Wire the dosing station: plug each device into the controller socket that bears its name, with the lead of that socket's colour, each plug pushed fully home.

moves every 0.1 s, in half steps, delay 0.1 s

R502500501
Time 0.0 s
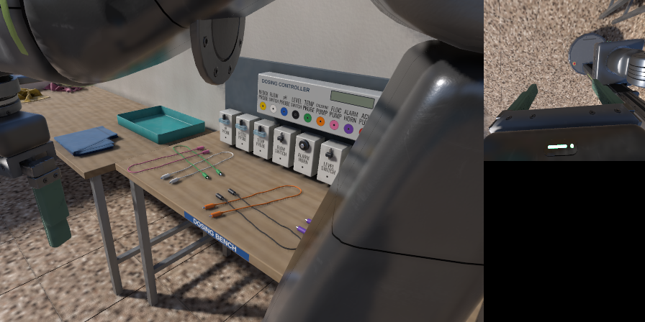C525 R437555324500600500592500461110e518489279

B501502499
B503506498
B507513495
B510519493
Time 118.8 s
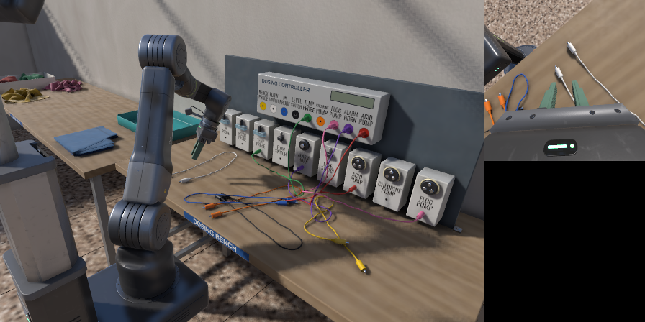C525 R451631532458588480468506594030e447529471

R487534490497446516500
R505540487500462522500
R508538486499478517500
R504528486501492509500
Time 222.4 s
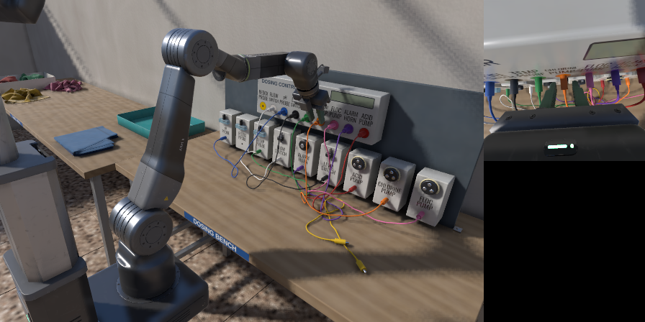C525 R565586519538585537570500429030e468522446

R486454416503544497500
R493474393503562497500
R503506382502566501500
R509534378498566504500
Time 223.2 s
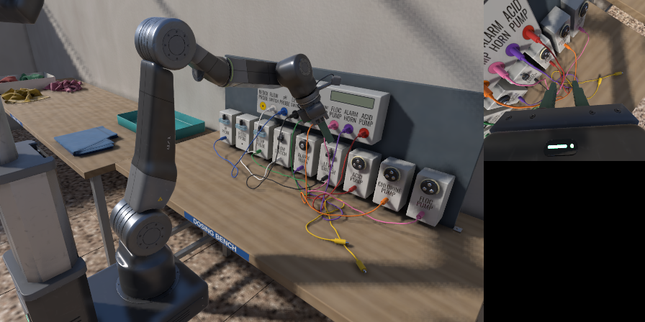C525 R565589474551586498494502400030e457516432

R523558384498564504500
R523560386498566504500
R522562388499566502500
R521562389498564499500
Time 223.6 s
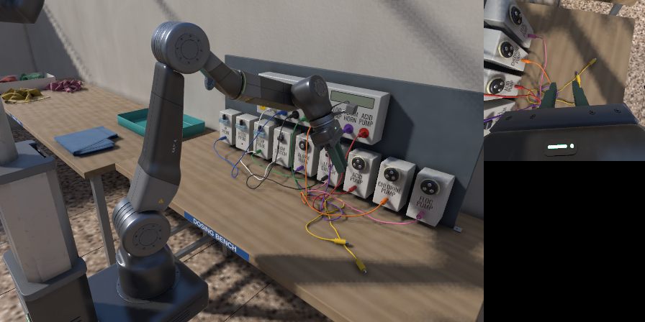C525 R571602449542587474447500415030e465518433

R517566394498564499500
R514574401498564499500
R513588419498564499500
R511598439498562499500
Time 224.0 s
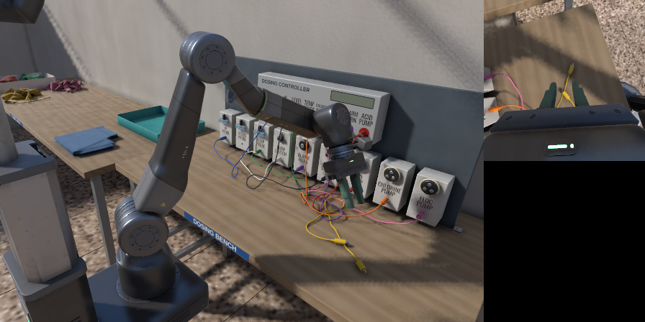C525 R575618427525587457414500449030e479523434

R507594464496554498500
R505580483496542498500
R502558490498526499500
R499536491500512500500
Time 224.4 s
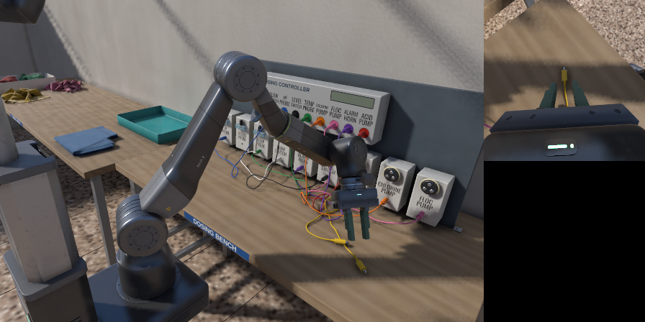C525 R577637420508586449401500484030e496534437

R496516494500504500500
hold
hold
hold
hold
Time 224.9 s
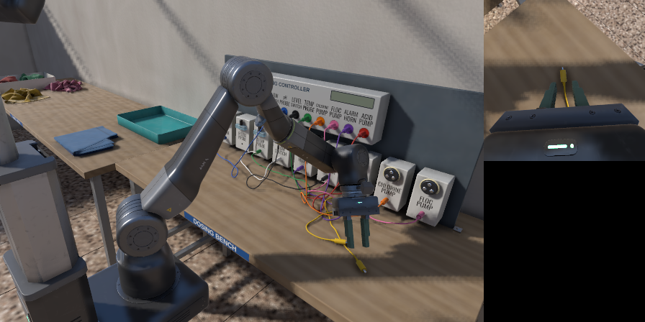C525 R577641419506586449401499487030e500536438

hold
hold
R499496502
hold
R497498501
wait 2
R498508495
R499520487501498498500
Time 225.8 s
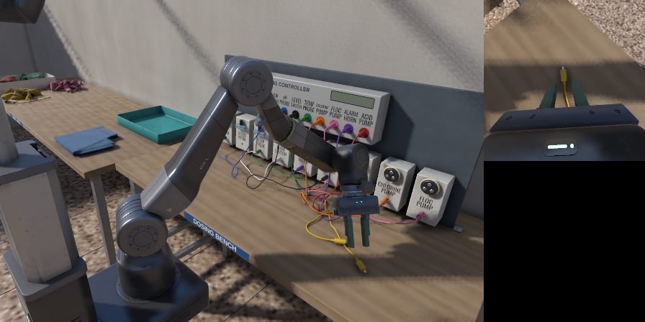C525 R577641419506586449401500487030e500537438

R502534479501496498500
R503542473500496500500
R501538477
R500526485
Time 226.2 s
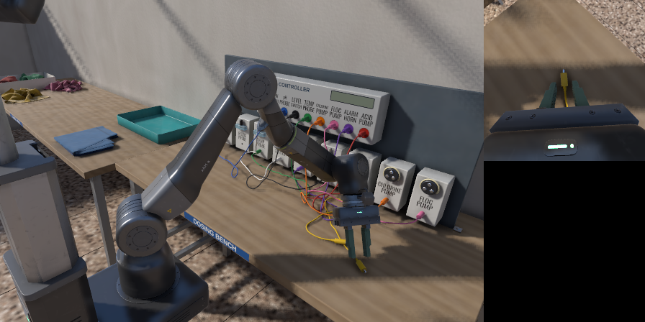C525 R578647415508586449401500485030e503539437

R497512492
R497502497
hold
R498498499500500500470
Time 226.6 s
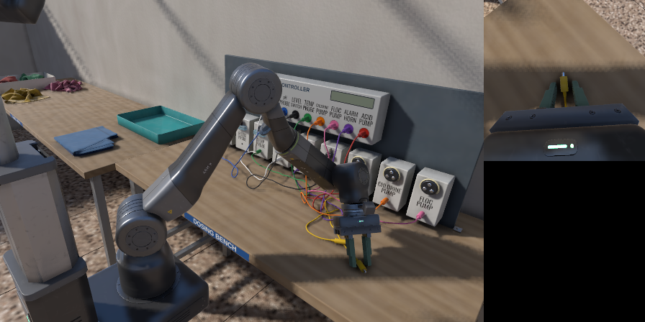C525 R578651413508586449401500485030e505540436

hold
hold
hold
hold
hold
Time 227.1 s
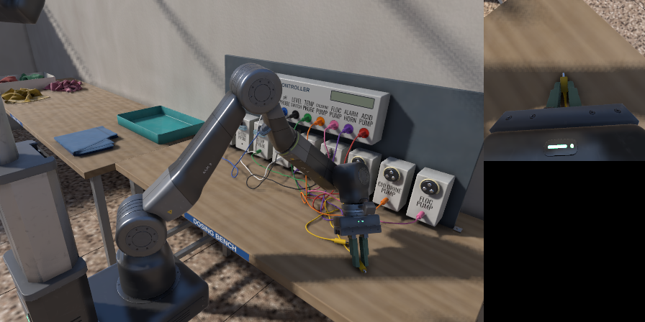C525 R578651413508586449401500485013e505540436

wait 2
R497484501
R497468503500498500500
R496444509501492498500
R494424519501484498500
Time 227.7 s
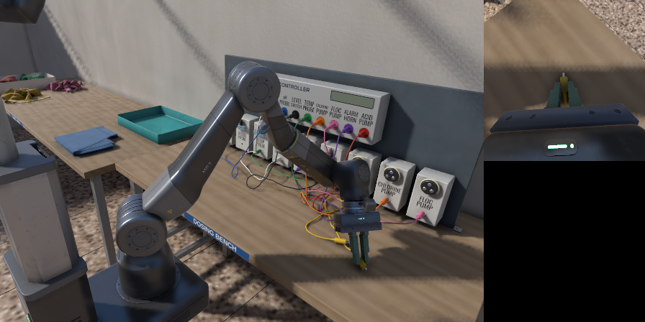C525 R578648413508586449401500484013e504539436

R487404531501472498500
R479394545500464500500
R470394559500458500500
R462406573500456500500
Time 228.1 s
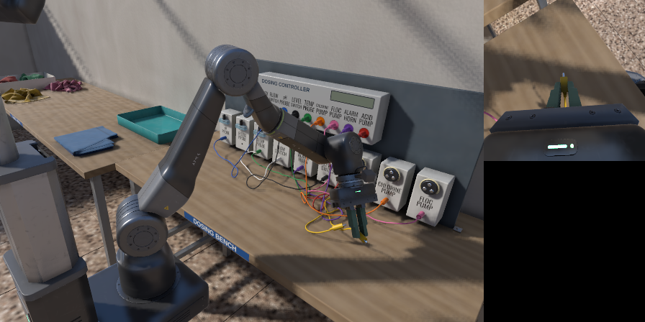C525 R576629420519586452406501465013e489528434

R452424586501456503500
R446440597501456503500
R445452603501456503500
R442460606502456505500
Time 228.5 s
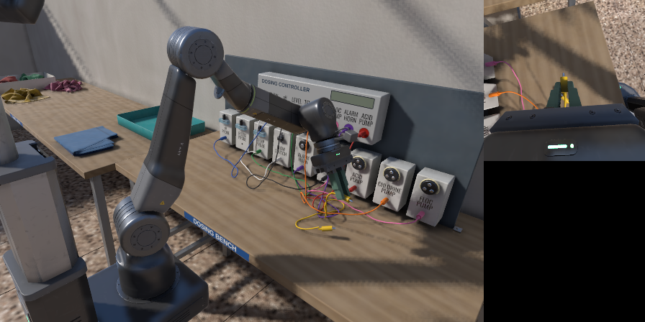C525 R566611438533586461423500436013e470520434

R439466607502456505500
R439468609501456503500
R437468608501458503500
R437468608503458503500
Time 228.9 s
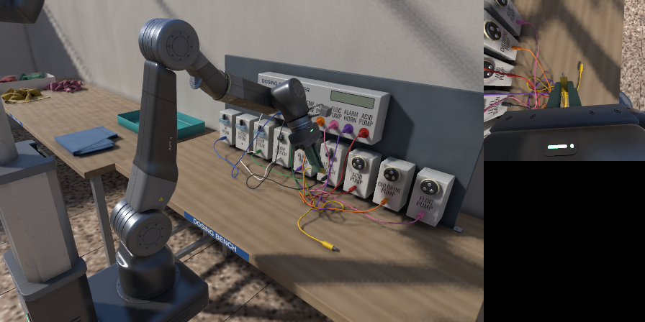C525 R554603461542587474448499414013e457516433

R437470608503456503500
R436470610503456503500
R436472610502456501500
R436474610502456501500
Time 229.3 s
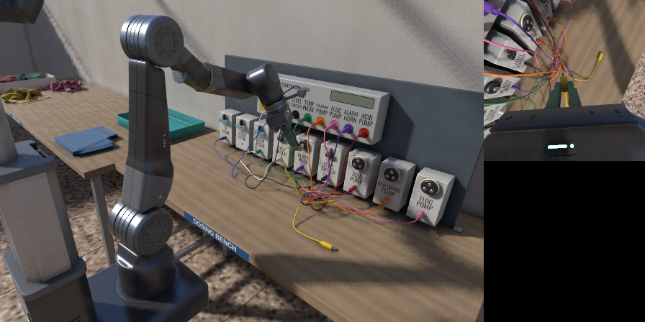C525 R538596488547588491483499402013e449515432

R435474612504454502500
R435474612504454502500
R433474611503454499500
R433474611503454499500
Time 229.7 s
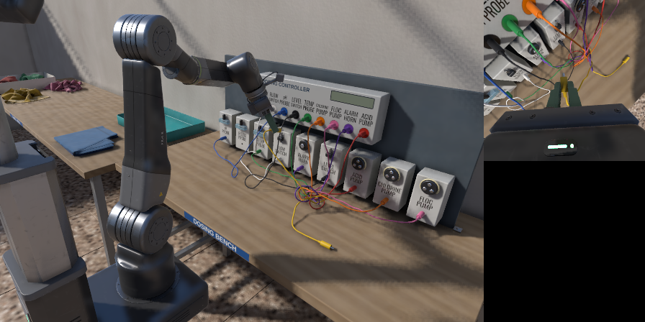C525 R526591509547588506513500401013e446515434

R437476612505454498500
R443480615505454498500
R454490619503454497500
R471504620503456497500
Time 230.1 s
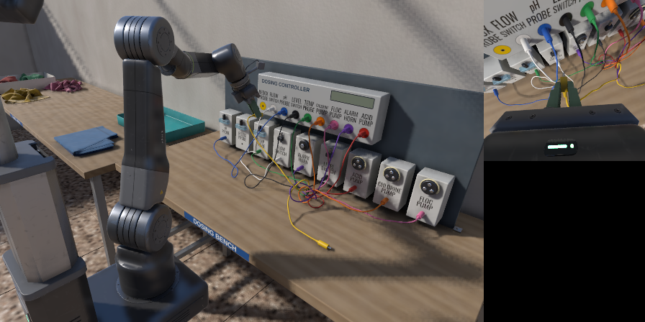C525 R511585537543587526550501413013e445517444

R491514607502462496500
R506518587502472496500
R515514561501484498500
R519506536501492498500
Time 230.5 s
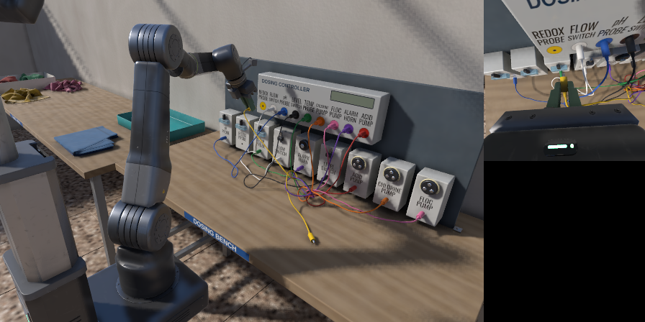C525 R509589559537586536570500428013e449522457

R512500514
R504498502
hold
hold
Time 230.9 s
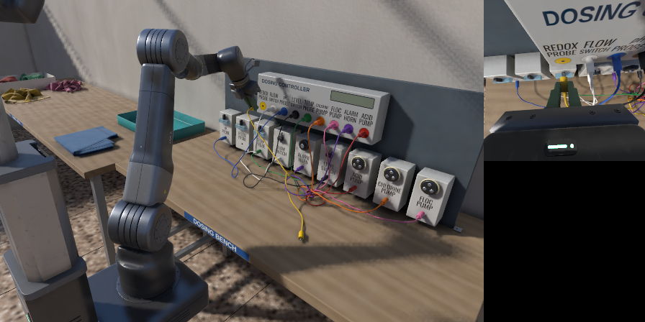C525 R511589563537585537571500430013e450523459

hold
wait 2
R501498494
hold
hold
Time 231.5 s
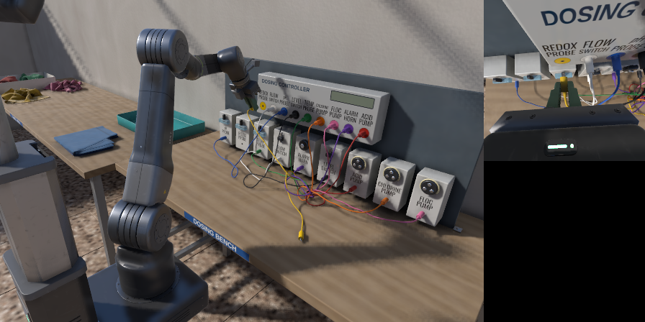C525 R512589562537585537571500430013e450523459

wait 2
R507498503499500502500
R513498510
R517498516
R515498515
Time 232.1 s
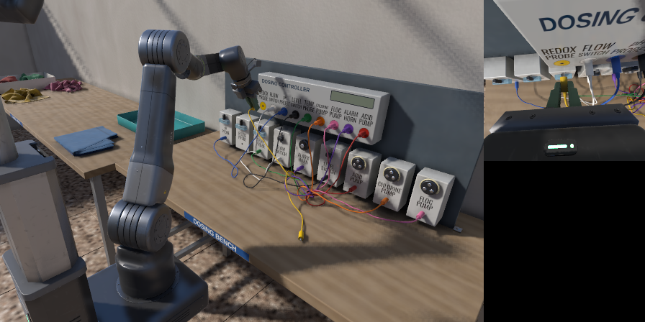C525 R513589564536586537571500430013e451524461

R512498512
R511496509
R513498510
R514498513
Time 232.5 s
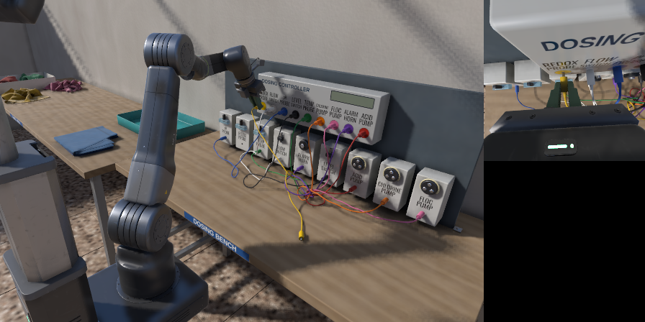C525 R516589567536586536571500430013e452526464

R518498514
R517500516
R514500513
R513500510
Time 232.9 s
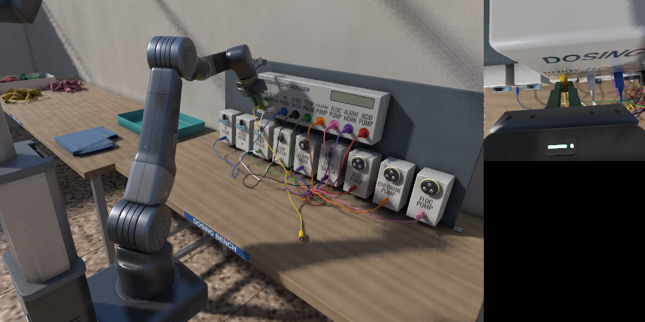C525 R518589569535587535571500430013e454528468

hold
hold
R507500503
R503500499503500497517
R501500498503500499500
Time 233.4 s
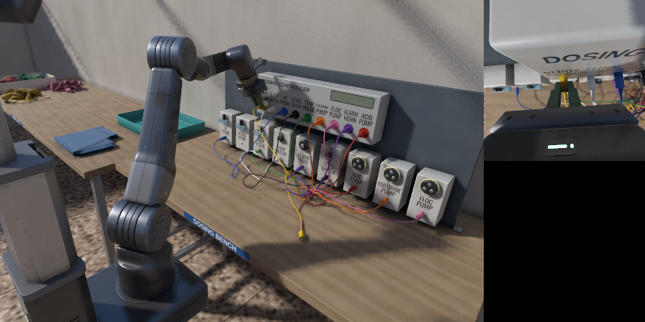C525 R518589569536586536571500430013e454528467

hold
hold
hold
hold
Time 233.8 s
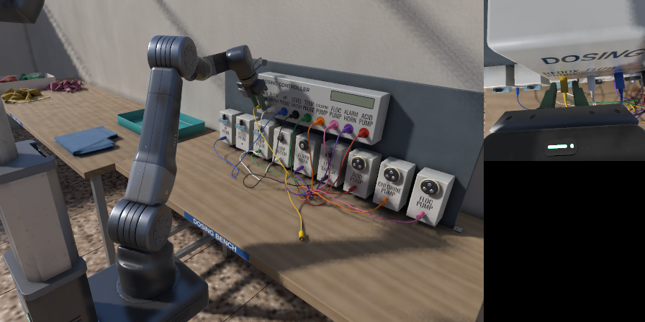C525 R518589569536586536571500430030e454528467

hold
hold
hold
R495484491
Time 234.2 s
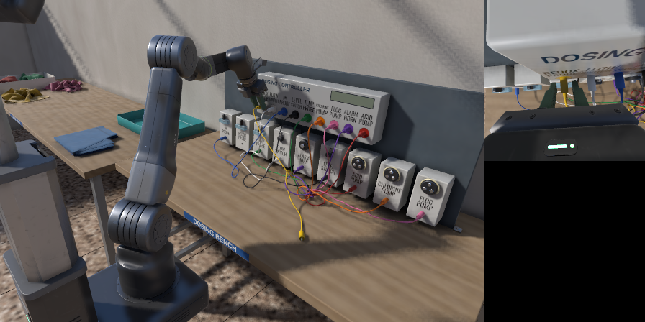C525 R518589569536586536571500430030e454528467

R489470480500504500500
R485454459502514501500
R484446435503528499500
R489456402504548500500
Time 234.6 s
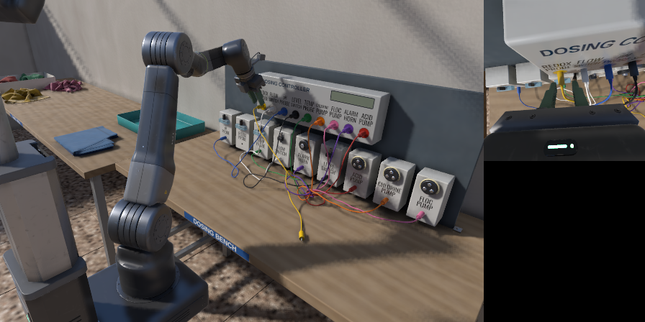C525 R515582563538586534566501425030e452525462

R496478377504566502500
R504510367499572502500
R507536366495572502500
R511550366494570504500
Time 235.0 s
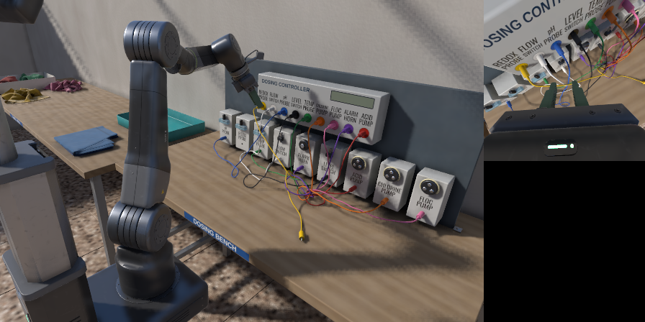C525 R515582533550586510517502402030e446518446

R513552367493566506500
R516554370495566507500
R520556372496568505500
R520556372496566505500
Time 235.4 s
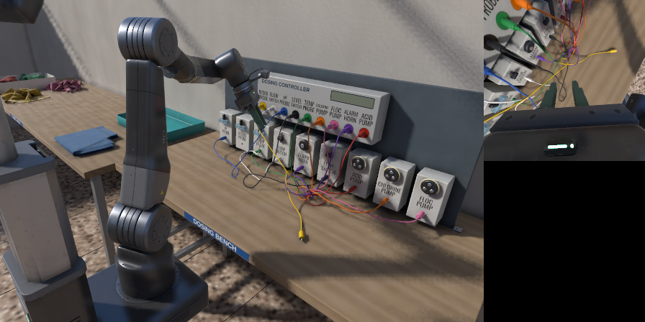C525 R518592509546588487474499403030e446517441

R519556373496566505500
R518556375497566503500
R518556377497566503500
R518558377497566503500
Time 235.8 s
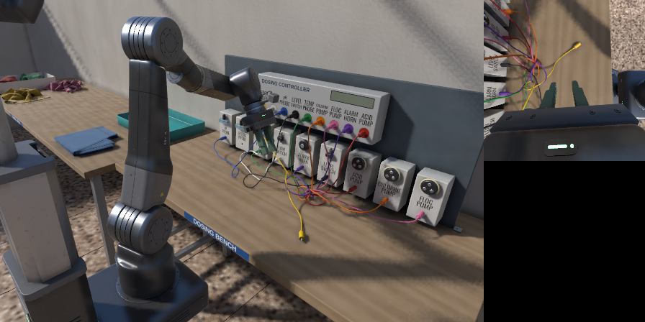C525 R522604482532588465431496427030e449516438

R520562380497566503500
R527568390497564503500
R533574401497562501500
R548580423494560499500
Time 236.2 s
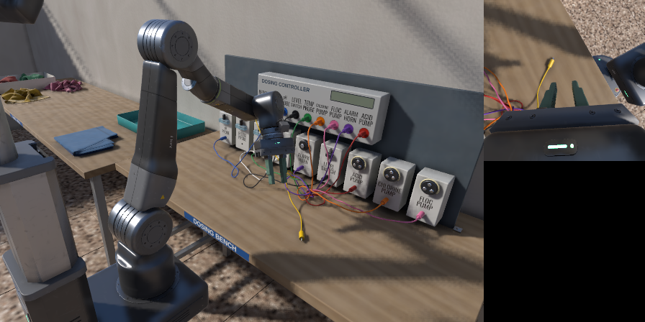C525 R528620454506588452404493474030e461519440

R563582449491556496500
R566574487488546493500
R561560515485532489500
R542544518489518491500
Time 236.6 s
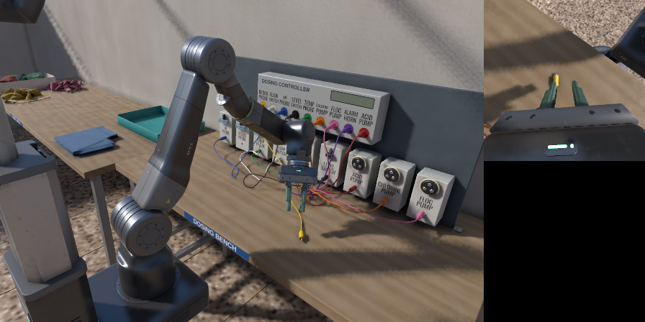C525 R542636450492583445400497509030e482530451

R521532507494508493500
R507516499
hold
R498500499500500500500
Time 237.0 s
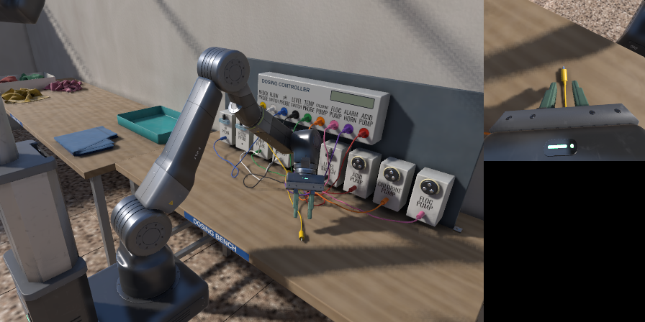C525 R545641451492582443401500513030e486533454

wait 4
R497498501
hold
R497498501
hold
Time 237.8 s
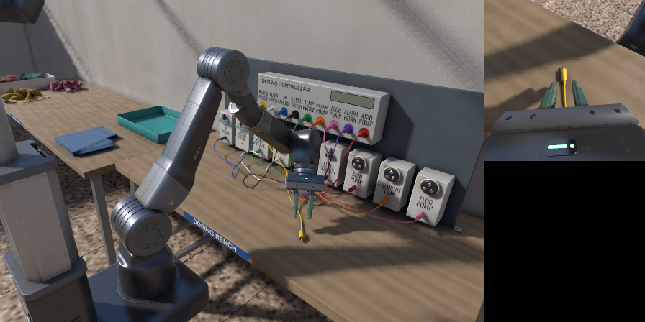C525 R545641451492582443401500513030e486533454

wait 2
R499508493500502500500
R499520482
R497534472500502500500
R494540467
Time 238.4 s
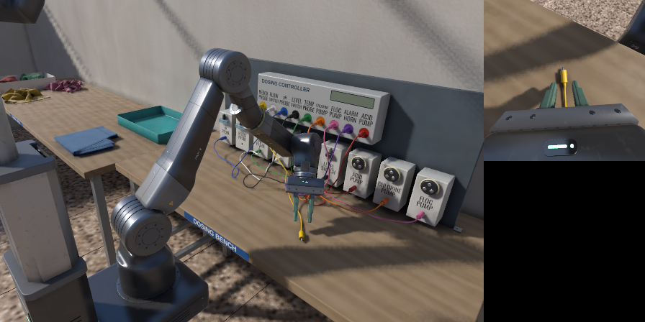C525 R545644449492582443401500514030e488534454

R495536470500502500500
R498526480
R498512490
R497502497
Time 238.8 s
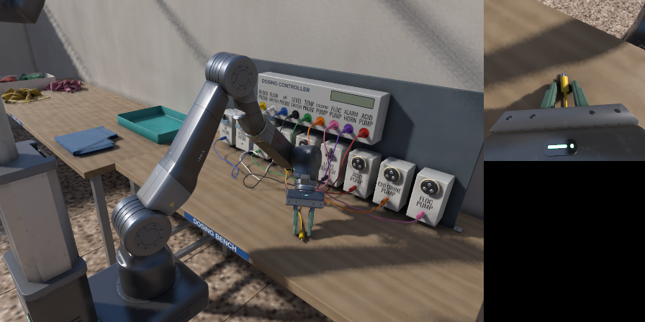C525 R544651443491582443401500515030e491536454

hold
R496500498500500500470
hold
hold
hold
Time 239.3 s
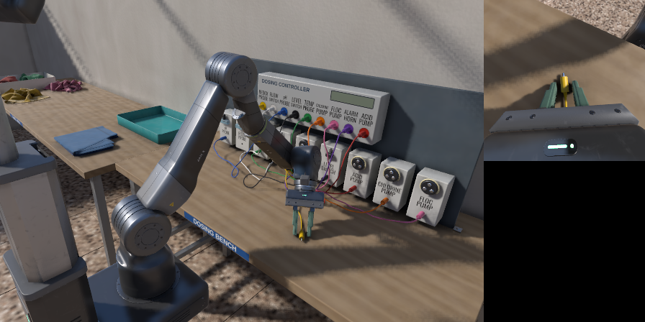C525 R544651443491582443401500515022e491536454

hold
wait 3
R498486499
R494470499502498501500
R481446498506490502500
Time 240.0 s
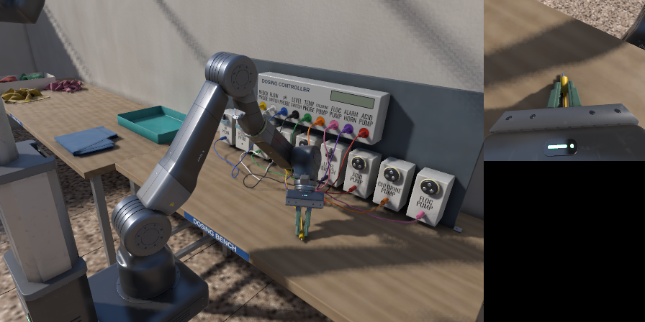C525 R544649443491582443401500515013e489534452

R463430500507482503500
R439420505511468505500
R424418515515454506500
R422424541512444503500
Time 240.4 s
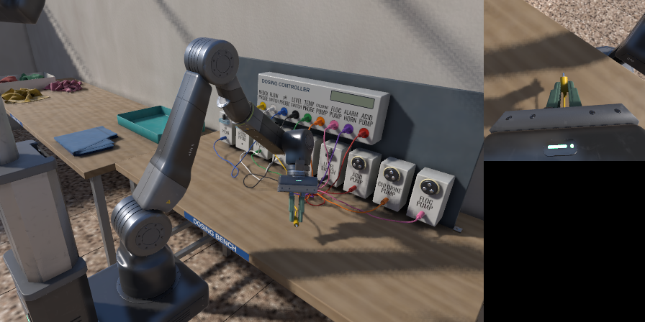C525 R537636444497585447400497501013e476525446

R429432570507438499500
R437444591503436497500
R444454602503436497500
R449464611503434497500
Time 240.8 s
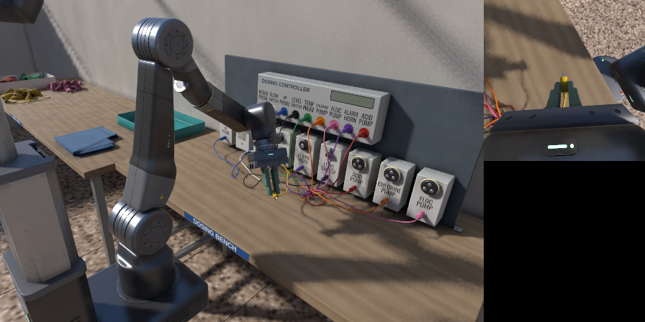C525 R521621457520588456410498456013e453516435

R451474616503432497500
R453482621503430497500
R455490626504430495500
R459496628504430495500
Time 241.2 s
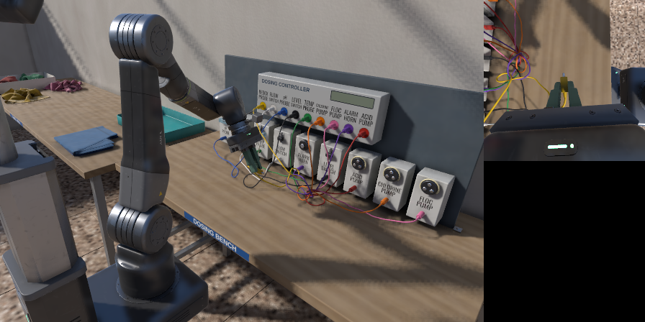C525 R510615482540588473443501418013e444515433

R458500630502430494500
R458500630501430494500
R457502632502430494500
R453502630504430495500
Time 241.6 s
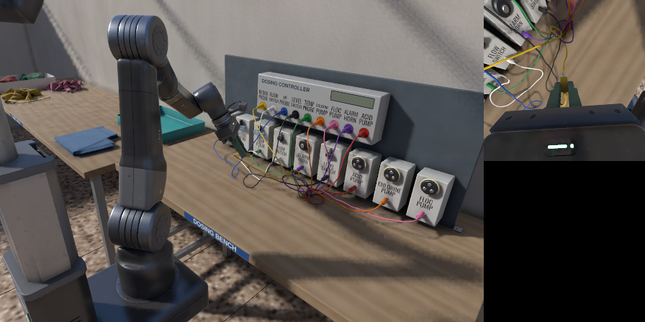C525 R501614510552585499492503400013e442516439

R452504628505430493500
R463526613503428493500
R481554592501428494500
R492572566497442497500
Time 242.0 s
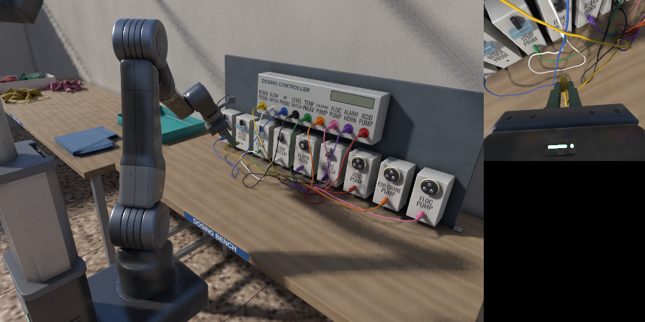C525 R491617536549583527543504410013e441518447

R494576545496458498500
R486552533496476498500
R480522526498490499500
R485504515
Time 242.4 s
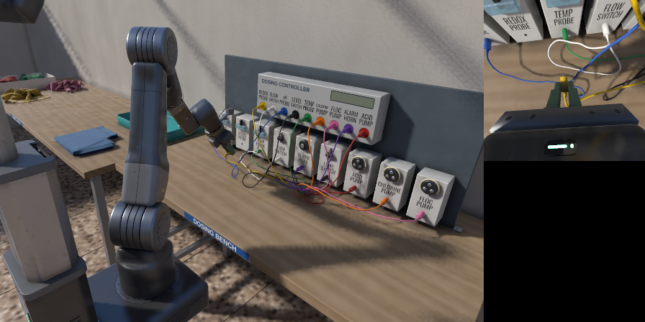C525 R489631548540583539570500429013e444523459

R495502502
hold
hold
hold
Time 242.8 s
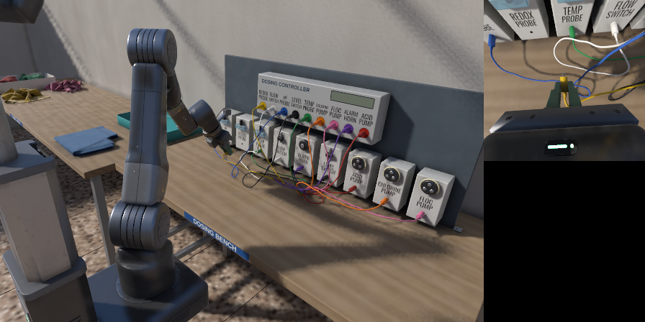C525 R487632550540583540571500430013e443523461

hold
R501498498
R502498496
hold
R501498498
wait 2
R499502508
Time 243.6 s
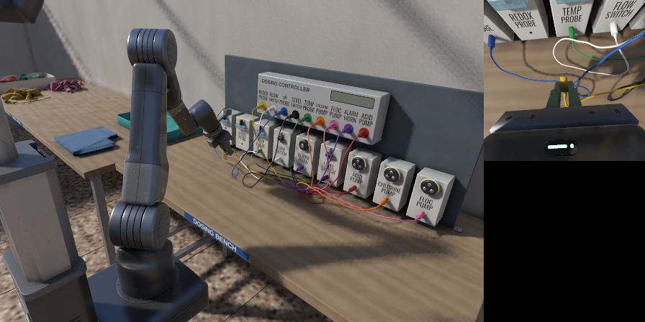C525 R487632550540583540571500430013e443523461

R499504523
R497508542
R497510553
R498512562
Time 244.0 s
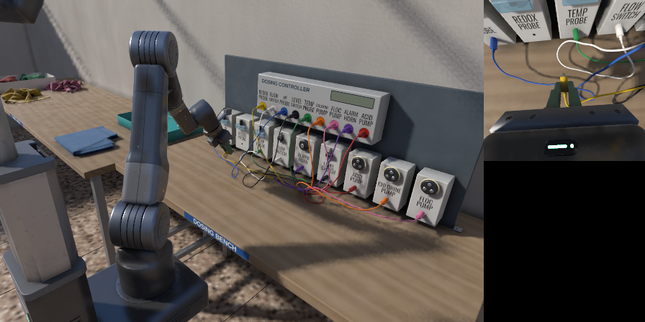C525 R487633555540583540571500430013e443525465

R500512565
R504512567
R507514566
R511514561
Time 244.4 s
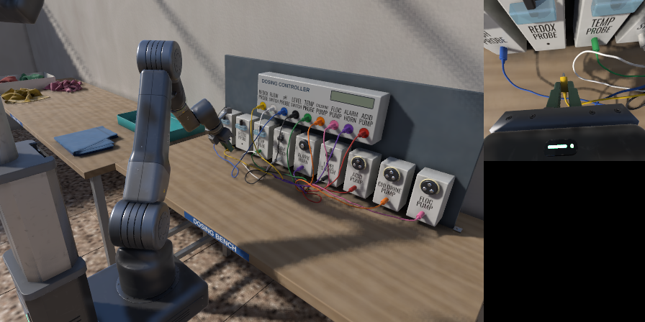C525 R488636571540583539571499430013e444534479

R515512552
R517506536
R513502521
R507500509502500501500
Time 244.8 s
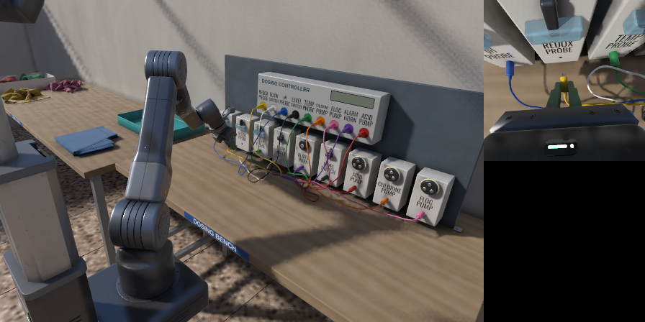C525 R491639581540583539571499430013e445539485

hold
hold
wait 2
R507496505
R512496512
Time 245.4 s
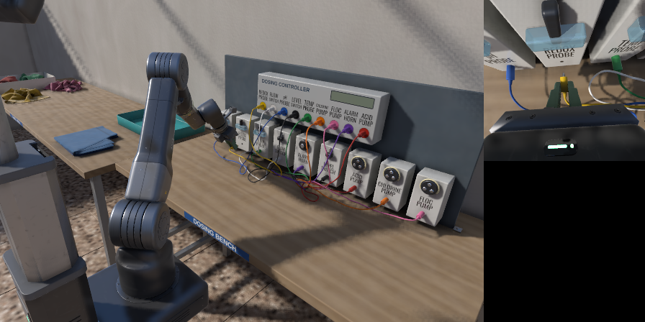C525 R492639582539583540571500430013e446540486

R515498515
R515496515
R514496513
R511498511
